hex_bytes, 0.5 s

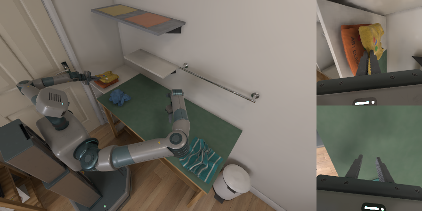R 128 859 657, 0 100 0, 88 0 47, 45. L -608 905 1228, 56 53 63, 33 -84 42, 7. Base. Camera 995, 1 73 68, 100 -2 0

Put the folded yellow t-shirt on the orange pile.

800800800800800800A6A8046DF84375B7F87FBF38800800800
